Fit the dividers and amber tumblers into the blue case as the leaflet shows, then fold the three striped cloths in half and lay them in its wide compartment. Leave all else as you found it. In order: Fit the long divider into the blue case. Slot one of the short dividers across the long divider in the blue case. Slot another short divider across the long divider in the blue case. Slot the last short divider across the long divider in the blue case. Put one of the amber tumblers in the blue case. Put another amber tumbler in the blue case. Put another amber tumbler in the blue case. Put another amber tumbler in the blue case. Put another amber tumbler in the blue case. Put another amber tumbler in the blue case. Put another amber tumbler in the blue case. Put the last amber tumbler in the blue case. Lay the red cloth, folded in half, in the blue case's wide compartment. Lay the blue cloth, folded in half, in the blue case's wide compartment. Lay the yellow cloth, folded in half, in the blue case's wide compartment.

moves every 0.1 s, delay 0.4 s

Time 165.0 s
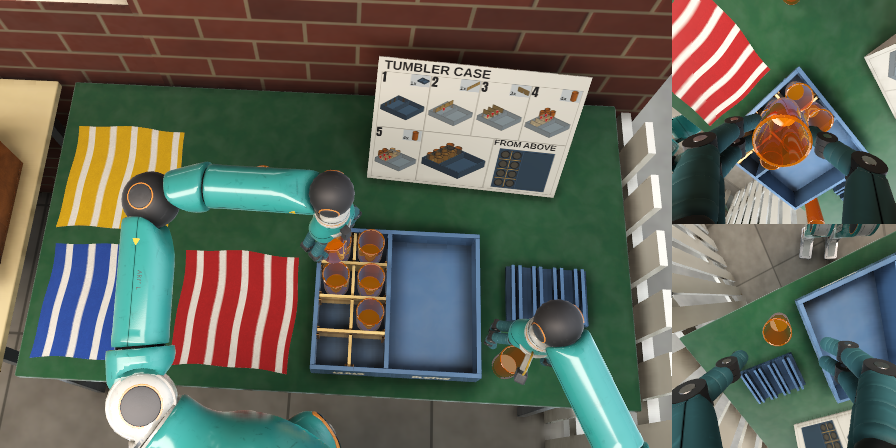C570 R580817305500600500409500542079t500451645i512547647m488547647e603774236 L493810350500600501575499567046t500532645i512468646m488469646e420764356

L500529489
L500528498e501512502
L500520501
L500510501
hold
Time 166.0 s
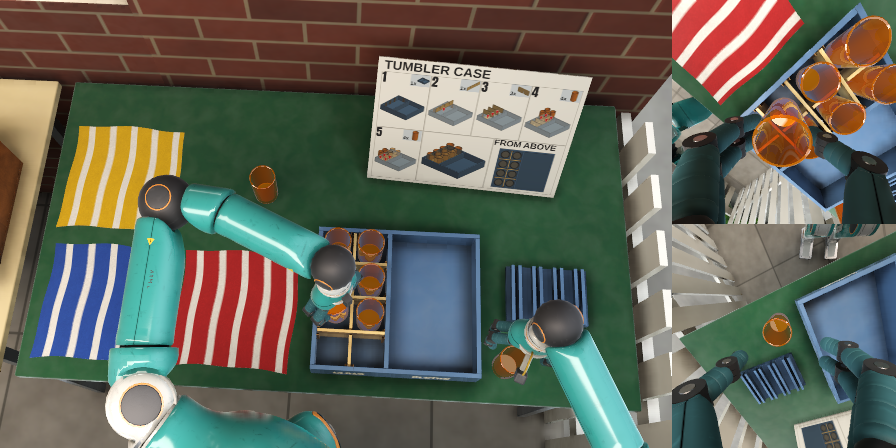C570 R580817305500600500409500542079t500451645i512547647m488547647e603774236 L494824329500600500575500567046t500532645i512468646m488469646e425769357

L499502500
L499503499
L499503499
L500503499
L500505500
L500505500
L499505500
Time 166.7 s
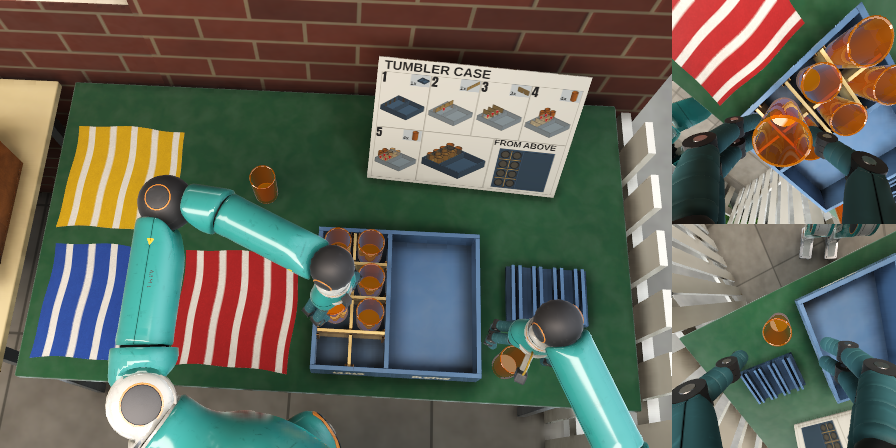C570 R580817305500600500409500542079t500451645i512547647m488547647e603774236 L494826329500600500575500567046t500532645i512468646m488469646e425770357

L500505500
L500506500
L500505500
L500505499500501500500
L500505499
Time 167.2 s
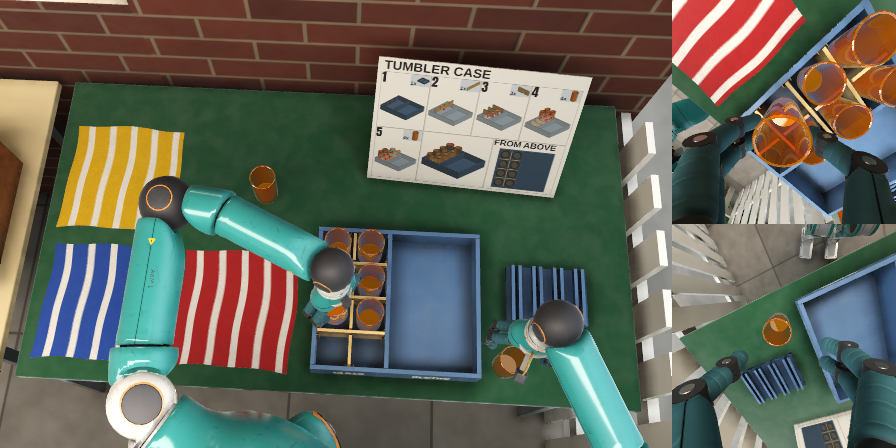C570 R580817305500600500409500542079t500451645i512547647m488547647e603774236 L494828329500600500575500567046t500532645i512468646m488469646e425771357

L500505500
L500505500
L500505500
L500505500
L500505500
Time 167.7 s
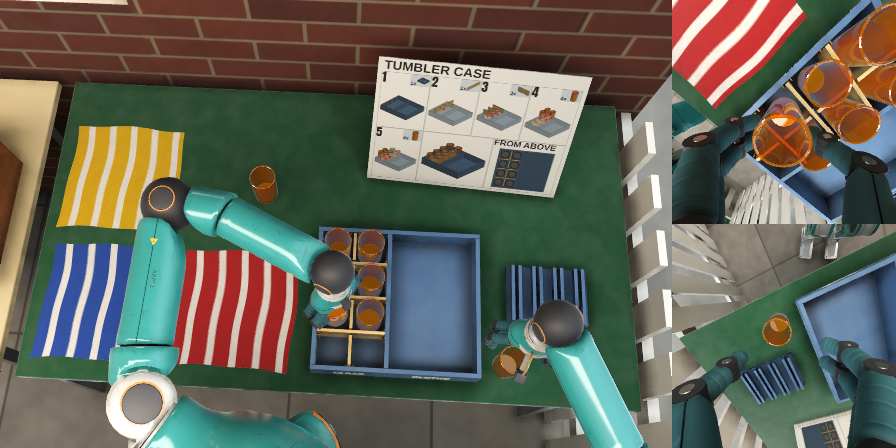C570 R580817305500600500409500542079t500451645i512547647m488547647e603774235 L494831328500600500575500566046t500532645i512468646m488469646e425773357

L500505500
L500505500
L500505500
L500505500
L500506500
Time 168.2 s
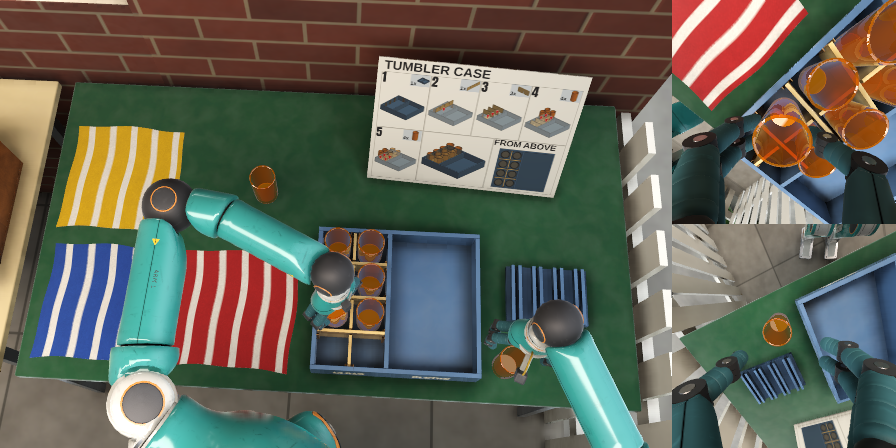C570 R580817305500600500409500542079t500451645i512547647m488547647e603774235 L494835329500600500575500566046t500532645i512468646m488469646e425775357

L500506499
L500505499
L500504500
L500505500
L500505500
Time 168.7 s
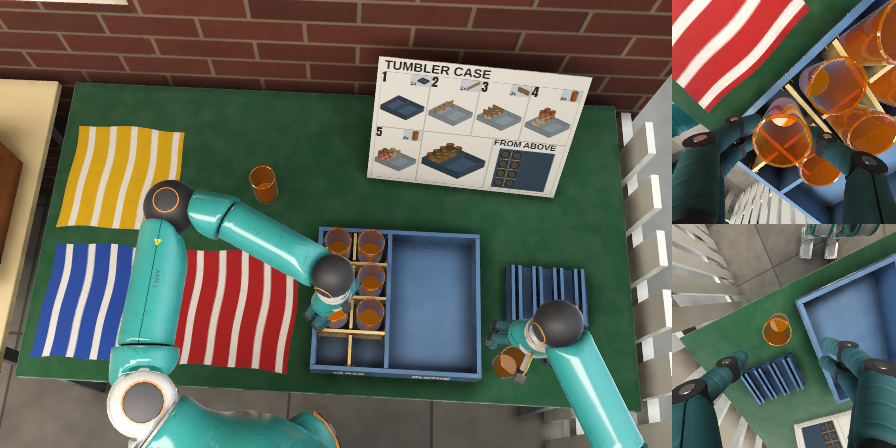C570 R580817305500600500409500542079t500451645i512547647m488547647e603774236 L494838328500600500575500566046t500532645i512468646m488469646e425777357

L500505500
L500505500
L499504500
L499503500
L500503500
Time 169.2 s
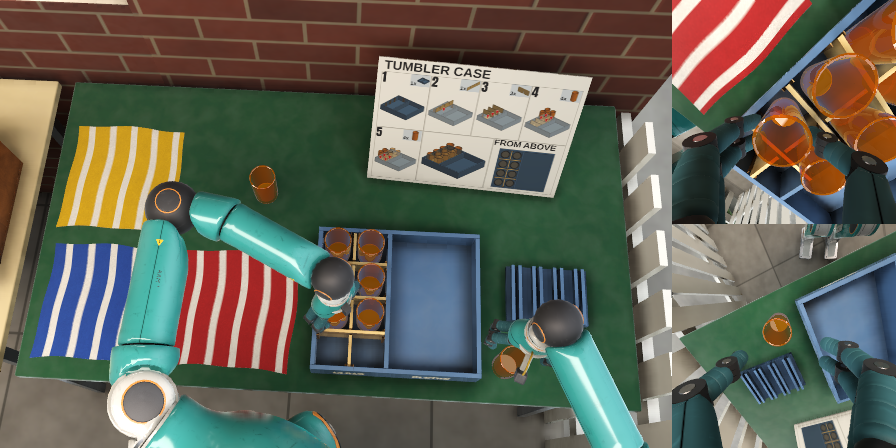C570 R580817305500600500409500542079t500451645i512547647m488547647e603774236 L494841328500600500575500566046t500532645i512468646m488469646e425778358

L500503500
L500500500
hold
hold
hold
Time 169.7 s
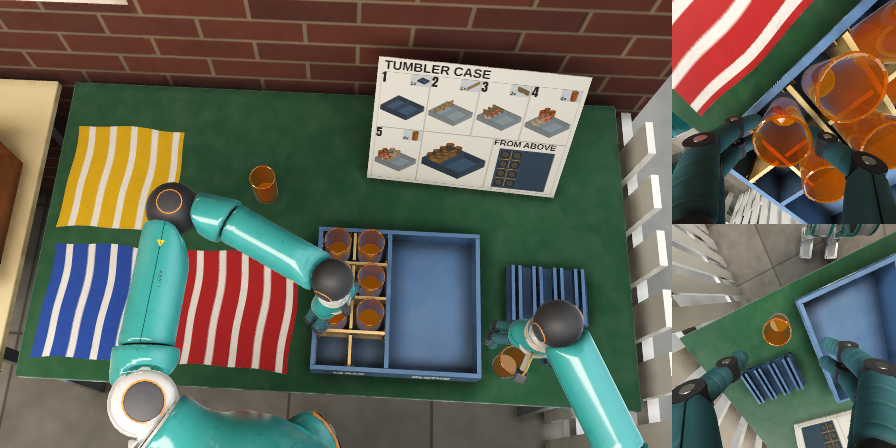C570 R580817305500600500409500542079t500451645i512547647m488547647e603773235 L494842328500600500575500566046t500532645i512468646m488469646e425779358

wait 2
Lt500486498i500512498m500512498
Lt500494499i500505499m500505499
Lt500500499i500499500m500499500
Lt500501499i500498500m500498500
Lt500502500i500497500m500497500
L500500501t500503500i500496500m500496500
Lt500507500i500493500m500493500
Lt500507500
Lt500505500i500496500
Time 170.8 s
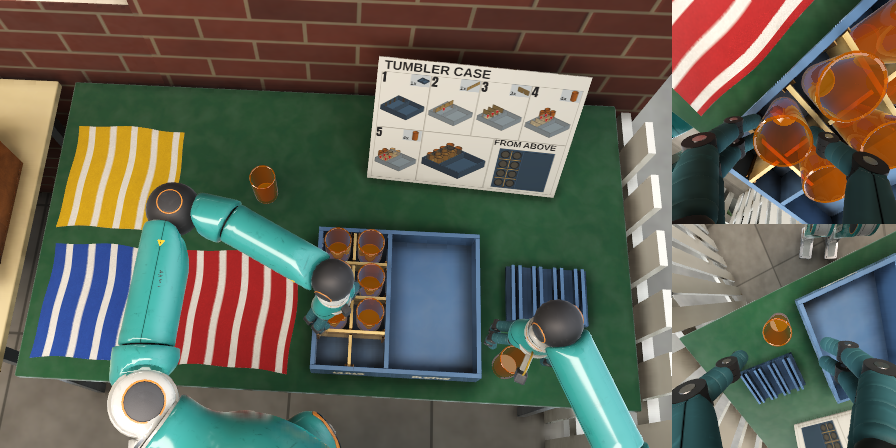C570 R580817305500600500409500542079t500451645i512547647m488547647e603774236 L494842328500600500575500566050t500534645i512467646m488467646e426779358

hold
hold
Lt500500501
hold
hold
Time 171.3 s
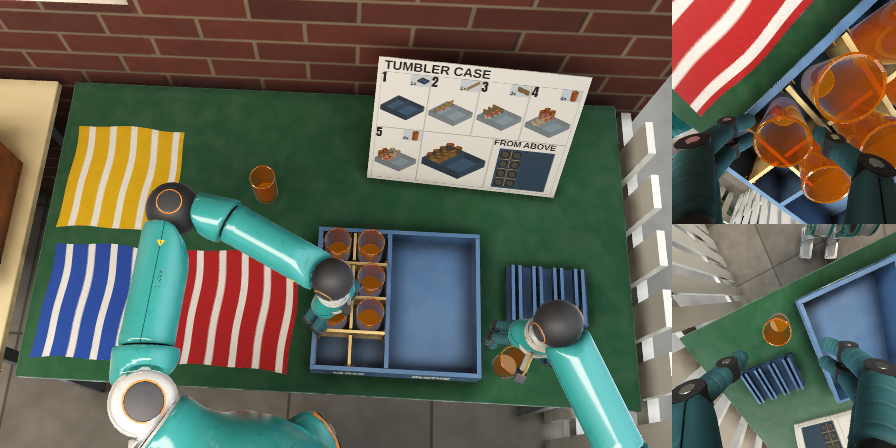C570 R580817305500600500409500542079t500451645i512547647m488547647e603774236 L494842329500600500575500566064t500541645i512460646m488460646e425779358

L500488500
L499475501
L496466506
L491464514t500504500i500496501m500495501
L483474526t500508500i500492501m500492501
L476487536i500492500
L473494542500499500500m500495500
L473495543
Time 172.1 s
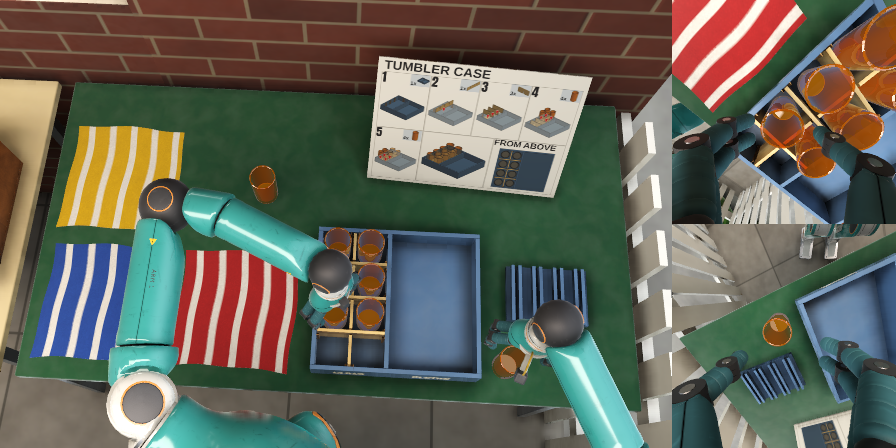C570 R580817305500600500409500542079t500451645i512547647m488547647e603774235 L491827333500600501575500566067t500543646i512459647m488458647e422772357

L474498543500500500500
L476500544
L477501545
L478500546e486498496
L478501545e488497496
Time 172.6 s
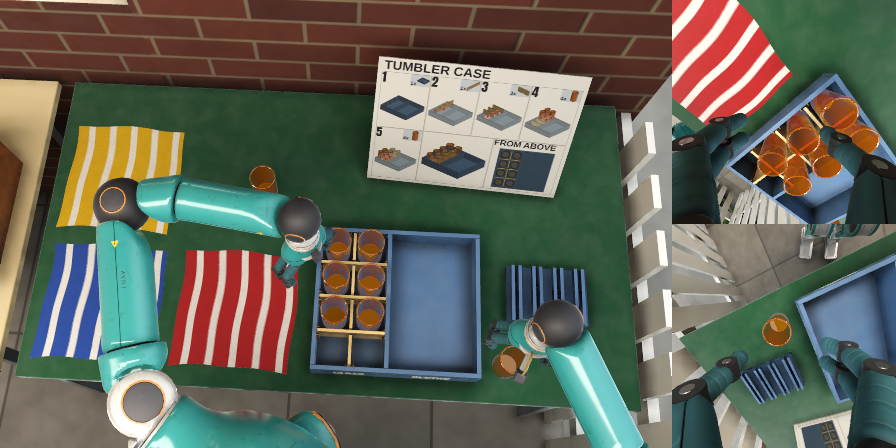C570 R580817305500600500409500542079t500451645i512547647m488547647e603774235 L477824356500600500575500566080t500549646i512452647m488452647e403771355

L479501545
L478502545
L478504544
L481506540501500501500
L484508534
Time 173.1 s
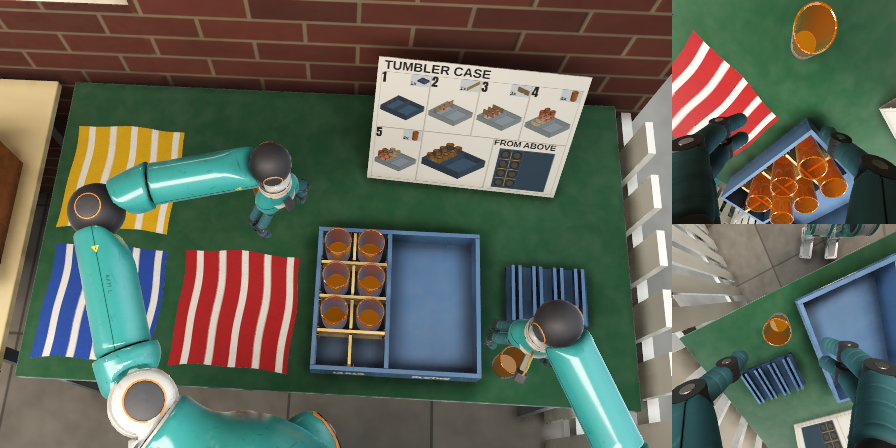C570 R580817305500600501409500542079t500451645i512547647m488547647e603773235 L466824378501600499575500566080t500549646i512452647m488452647e395771353

L489508525
L492506518
L496503509
hold
L500500500
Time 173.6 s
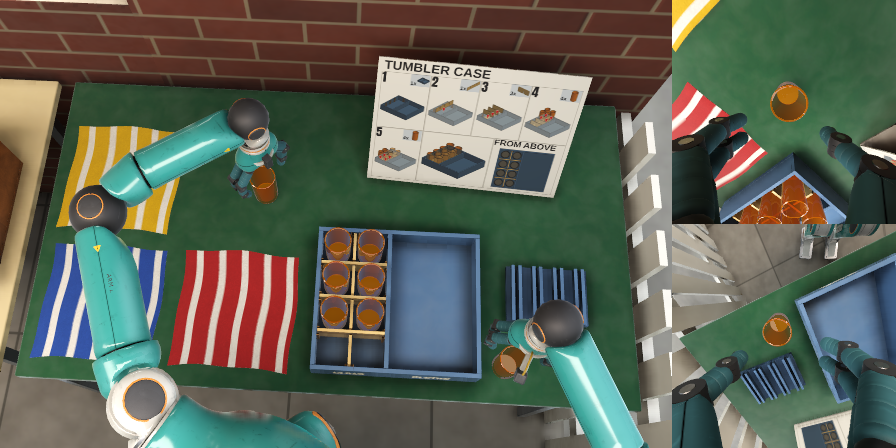C570 R580817305500600500409500542079t500451645i512547647m488547647e603773235 L456828398500600499575501566080t500549646i512452647m488452647e396774354

hold
hold
L500504500
L501509499
L501515499
L501518499
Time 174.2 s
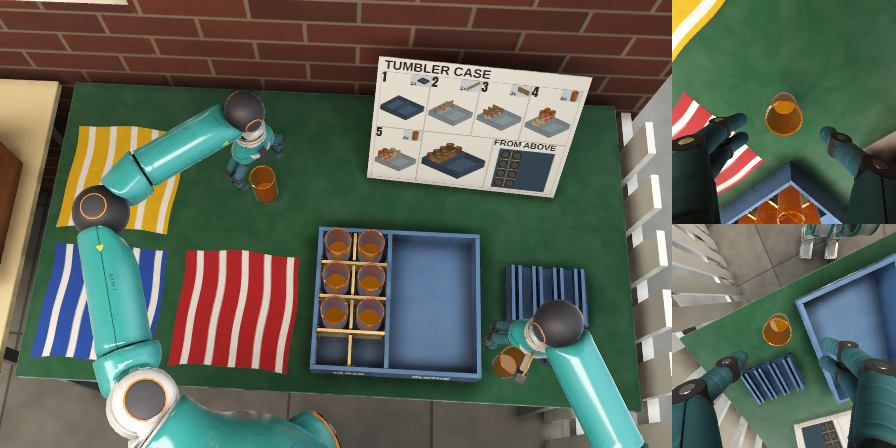C570 R580817305500600500409500542079t500451645i512547647m488547647e603773235 L455829400500600500575500566080t500549646i512452647m488452647e396774354

L501519499
L500519500501500500500
L500517500
L500515500
L500511500
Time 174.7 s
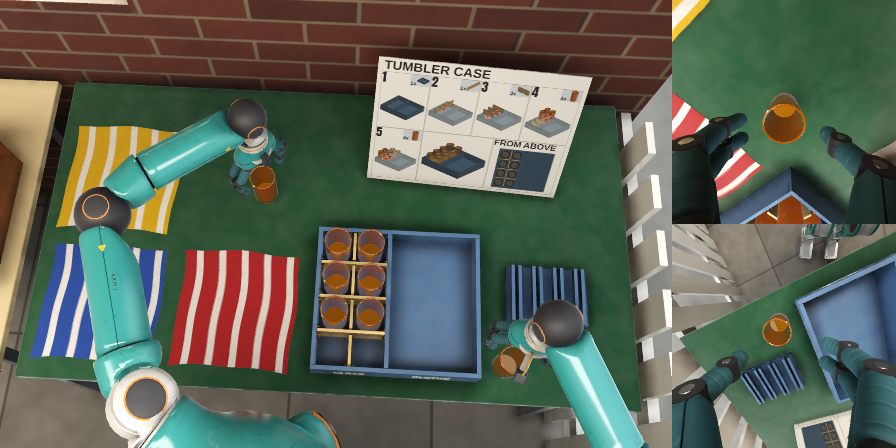C570 R580817305500600500409500542079t500451645i512547647m488547647e603773235 L455837400500600500575500567080t500549646i512452647m488452647e396777354

L500508500
hold
hold
L500500500
hold
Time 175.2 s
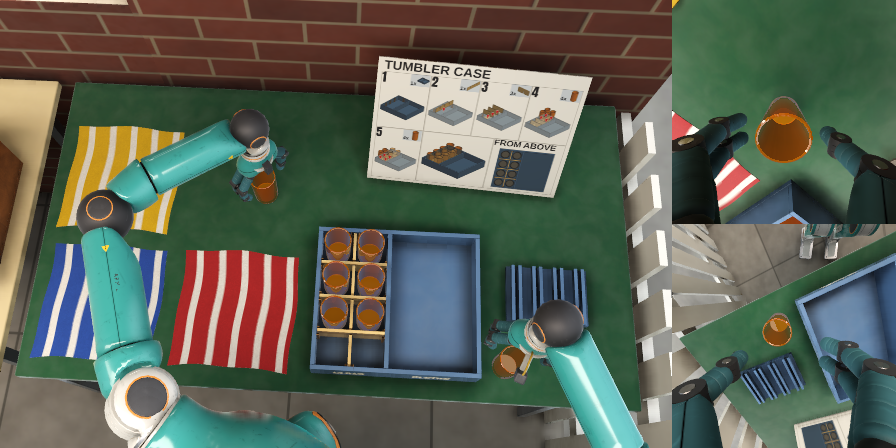C570 R580817305500600500409500542079t500451645i512547647m488547647e603773235 L455844400500600500575500567080t500549646i512452647m488452647e396781354

Lt500495500i500504500m500504500
Lt500487500i500512500m500511500
Li500512500m500511500
Lt500491500i500512500m500512500
Lt500490500i500512500m500512500
Lt500497500i500502500m500502500
Lt500492498i500505499m500505499
Lt500487497i500508498m500508498
